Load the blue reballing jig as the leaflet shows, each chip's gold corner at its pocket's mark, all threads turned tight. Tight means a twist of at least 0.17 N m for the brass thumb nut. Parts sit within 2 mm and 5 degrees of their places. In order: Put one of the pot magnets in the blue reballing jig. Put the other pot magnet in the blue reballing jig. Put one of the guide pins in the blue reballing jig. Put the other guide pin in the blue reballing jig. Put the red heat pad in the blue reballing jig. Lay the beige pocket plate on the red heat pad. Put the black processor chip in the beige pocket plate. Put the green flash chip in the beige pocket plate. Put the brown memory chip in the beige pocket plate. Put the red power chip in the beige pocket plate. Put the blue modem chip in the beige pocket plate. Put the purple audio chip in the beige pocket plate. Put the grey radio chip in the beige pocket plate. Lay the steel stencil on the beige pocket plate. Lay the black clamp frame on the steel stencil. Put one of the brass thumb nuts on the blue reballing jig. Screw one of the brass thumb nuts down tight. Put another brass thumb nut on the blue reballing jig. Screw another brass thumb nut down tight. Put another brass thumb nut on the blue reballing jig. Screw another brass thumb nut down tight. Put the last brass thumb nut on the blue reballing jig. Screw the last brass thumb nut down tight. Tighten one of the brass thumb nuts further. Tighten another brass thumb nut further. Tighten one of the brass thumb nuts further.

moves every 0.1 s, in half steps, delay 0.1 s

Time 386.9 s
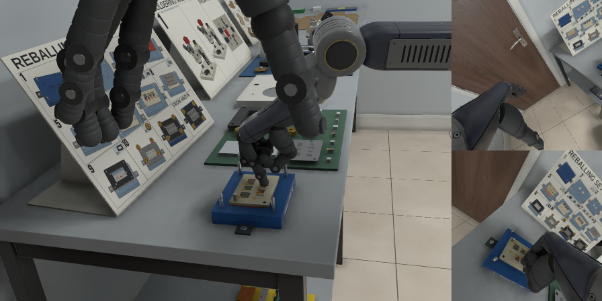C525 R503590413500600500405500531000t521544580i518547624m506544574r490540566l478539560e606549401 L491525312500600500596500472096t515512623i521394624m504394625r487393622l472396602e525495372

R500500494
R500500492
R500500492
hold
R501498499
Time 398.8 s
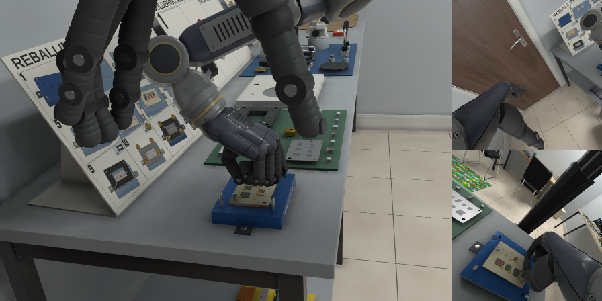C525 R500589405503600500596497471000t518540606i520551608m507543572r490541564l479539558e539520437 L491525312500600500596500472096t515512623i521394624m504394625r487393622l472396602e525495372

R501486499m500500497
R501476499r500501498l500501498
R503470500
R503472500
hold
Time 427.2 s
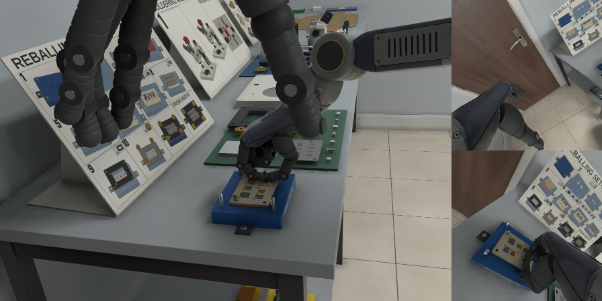C525 R504594418498600501405497532000t518536606i519555608m506545565r490542557l478541552e591533365 L491525312500600500596500472096t515512623i521394624m504394625r487393622l472396602e525495372

R501500501t500498500i499504500r500500501
Ri499503500m500499504r500500502l500499502
Rm500500506
Rm500500502r500500502
R503496500m500500502r500500502l500500502
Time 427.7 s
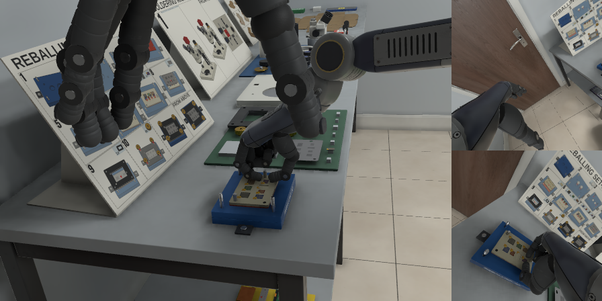C525 R504594419498600501405497532002t518534606i518559608m506544569r490542559l478540554e591534365 L491525312500600500596500472096t515512623i521394624m504394625r487393622l472396602e525495372

R503494500m500500502
R501492499m500500502r500500502
Rm500500502r500500502l501500502
Rm500500502
Rm500500503r500500502
Rr500500502l500500502
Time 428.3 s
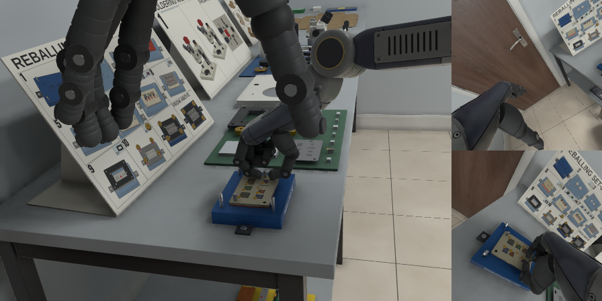C525 R504593418498600501405497532002t518534606i518560608m507544573r490542563l479540557e591533365 L491525312500600500596500472096t515512623i521394624m504394625r487393622l472396602e525495372

hold
R503490500m500500501r500499501
R503474500r500499501l500500501
R510460510500514500500
R529456527500536500500r500499501
R551466545499562499500l501499501
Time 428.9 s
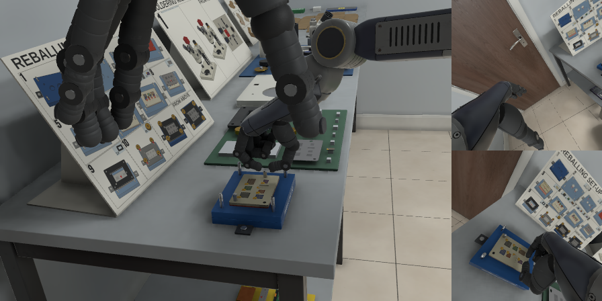C525 R505587420498600501408497539002t518534606i518560608m507544574r490541565l478540559e589528359 L491525312500600500596500472096t515512623i521394624m504394625r487393622l472396602e525495372

R567484560499582499500r500499501e453420439
R573496568499594499500e458442463
R576500571500598497500e467474488
R576500574500598497500e476508511
R577500575499598499500e486542533
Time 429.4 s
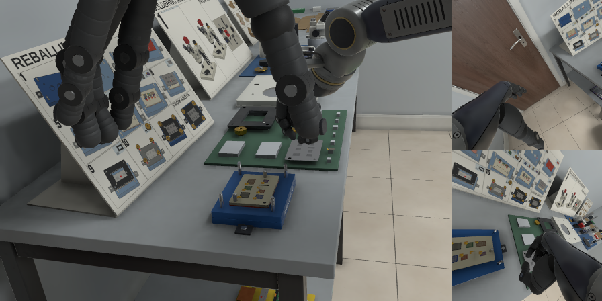C525 R524584436499600500465500594002t518534606i518560608m507544574r490540566l479539560e580517352 L491525312500600500596500472096t515512623i521394624m504394625r487393622l472396602e525495372

R570510568500590500500e493558548
R557530553501572499500e495558553
R539542534500546497500e502550548
R519542515499520499500e517542538
R504528504e519528526
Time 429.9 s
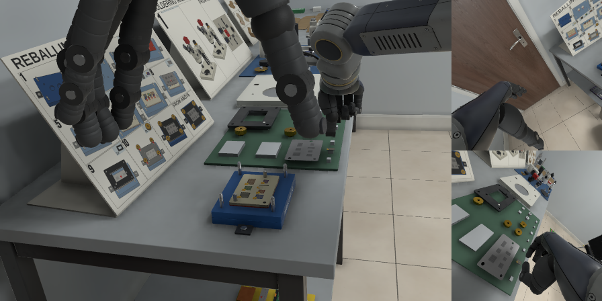C525 R538591450500600500528500596002t518534606i518560608m507544574r490540566l479539560e581531364 L491525312500600500596500472096t515512623i521394624m504394625r487393622l472396602e525495372

R501512499
R501502499
hold
hold
hold
hold
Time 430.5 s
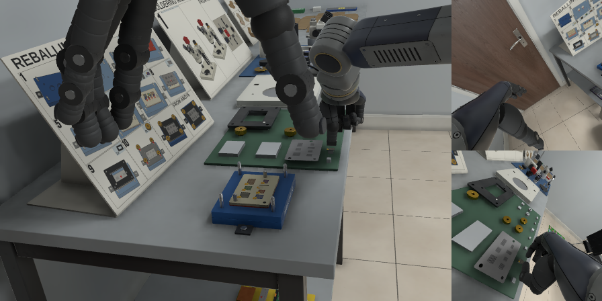C525 R538593450500600499528501596002t518534606i518560608m507544574r490540566l479539560e582532365 L491525312500600500596500472096t515512623i521394624m504394625r487393622l472396602e525495372

R501500501
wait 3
R503510500
R503520500
R501520501
R500514500
R501508499
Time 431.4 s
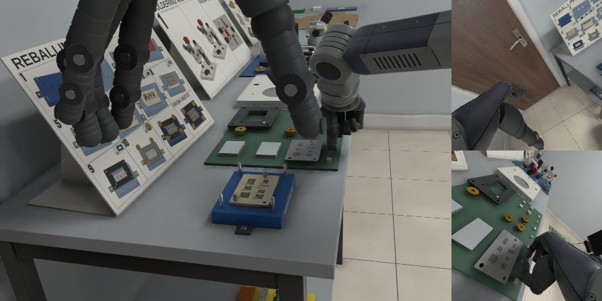C525 R538597451500600499528501596002t518534606i518560608m507544574r490540566l479539560e583534366 L491525312500600500596500472096t515512623i521394624m504394625r487393622l472396602e525495372

hold
hold
hold
Rt500504500i501495500
hold
Rt500504500i501495500
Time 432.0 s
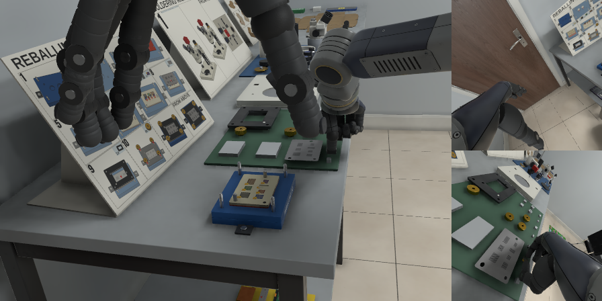C525 R538598451500600499528501596000t518537606i519556608m507544574r490540566l479539560e583534366 L491525312500600500596500472096t515512623i521394624m504394625r487393622l472396602e525495372

Rt500498500i500499500
Rt500501498i500497498m500500499r500500499l500501499
Rt501502497i501496497m500500497r500500497l500500497
Rt501504498i501496498l501500497
Rm500500497r500500497l501500497
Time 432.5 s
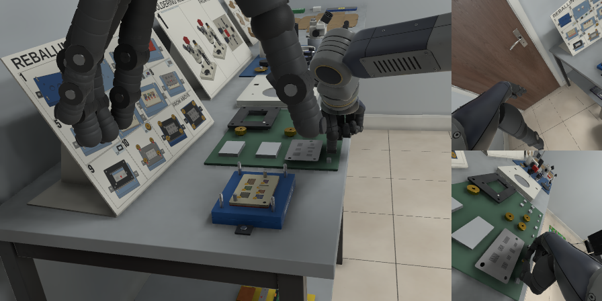C525 R538598450500600499528501596000t518535606i519555608m507544572r490540564l479539558e583534366 L491525312500600500596500472096t515512623i521394624m504394625r487393622l472396602e525495372

Rm500500497r500500497l501501497
Rm500500497
Rm500500497r500500497l500500498
Rm500500497l500500498e512510511
Re533526529
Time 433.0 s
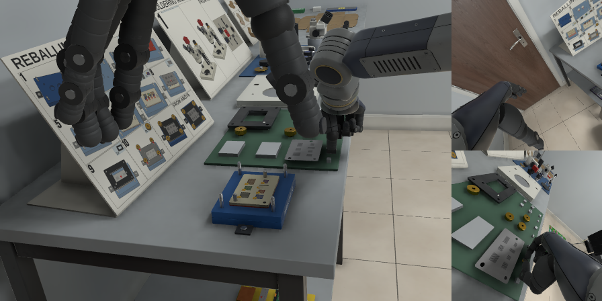C525 R538598450500600499528501596000t518536606i519555608m507544567r490540560l479540554e584534367 L491525312500600500596500472096t515512623i521394624m504394625r487393622l472396602e525495372

Rm500501497r500501498l500501499e547534541
Re547536549
R503500500500500500500e544532552
Rr500501499l500501499e541530555
Re536526555
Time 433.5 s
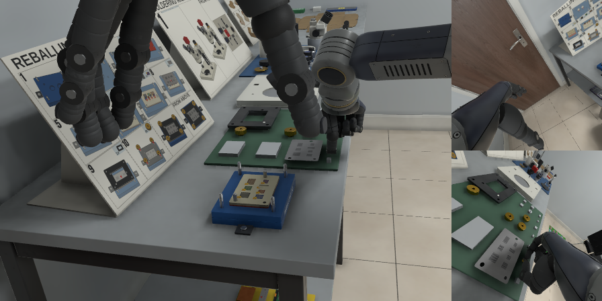C525 R538598450500600500528500596000t518536606i519555608m507545564r490541558l479541553e596543380 L491525312500600500596500472096t515512623i521394624m504394625r487393622l472396602e525495372

Re530522556
Re526518554
Re521514550
Re517512546
Re514508541
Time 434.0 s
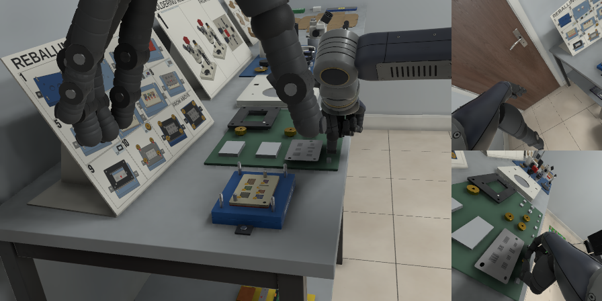C525 R538598450500600500528500596000t518536606i519555608m507545564r490541557l478541552e604547393 L491525312500600500596500472096t515512623i521394624m504394625r487393622l472396602e525495372

R501498501e510506536
Re508506532
R503500500e508506529
Re505504527
Re505502524
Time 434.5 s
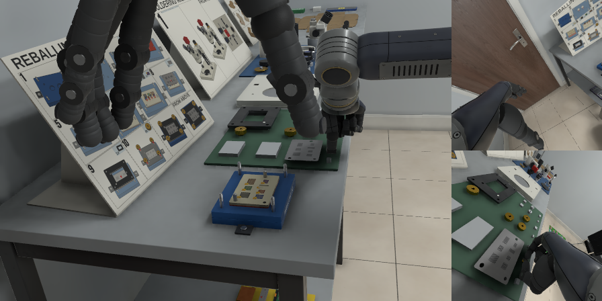C525 R538598451500600499528501596000t518536606i519555608m507545564r490541557l478541552e606549401 L491525312500600500596500472096t515512623i521394624m504394625r487393622l472396602e525495372

hold
Re503502520
hold
Re501502520
hold
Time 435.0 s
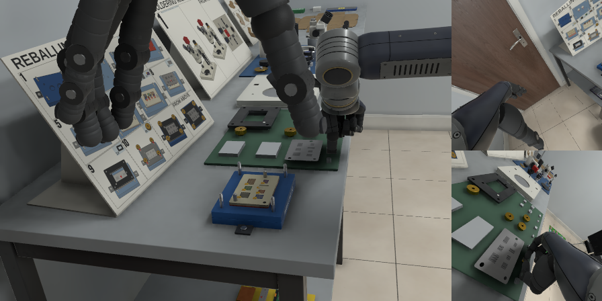C525 R538598451500600499528501596000t518536606i519555608m507545564r490541557l478541552e608549405 L491525312500600500596500472096t515512623i521394624m504394625r487393622l472396602e525495372

R500498500e501500517
R503492500e500500514
R501484499
R501472499
R497460500
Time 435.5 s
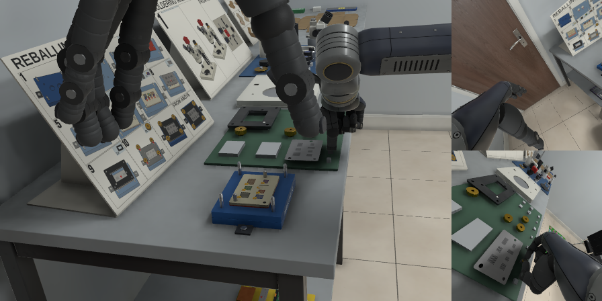C525 R538595451500600499528501596000t518536606i519555608m507545564r490541557l478541552e608549408 L491525312500600500596500472096t515512623i521394624m504394625r487393622l472396602e525495372

R472452507
R441452513
R412470521
R395492525
R400516522
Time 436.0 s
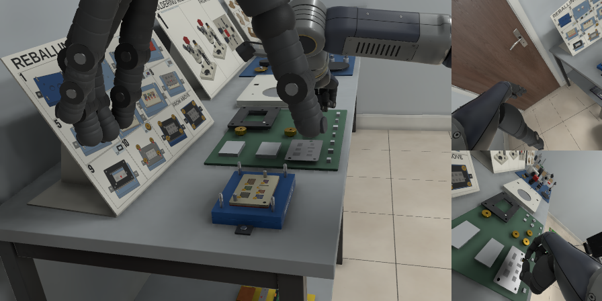C525 R520586455500600499528501596000t518536606i519555608m507545564r490541557l478541552e589550416 L491525312500600500596500472096t515512623i521394624m504394625r487393622l472396602e525495372

R420534518
R455542510
R486540503
R501532499
R504522498
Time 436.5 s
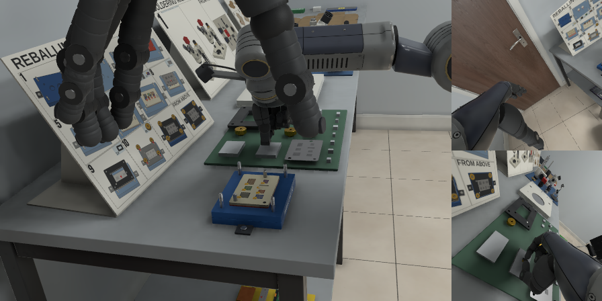C525 R509596458500600499528501596000t518536606i519555608m507545564r490541557l478541552e579549419 L491525312500600500596500472096t515512623i521394624m504394625r487393622l472396602e525495372

R501512499
R501504499
hold
hold
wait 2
Rt500502499i500498498
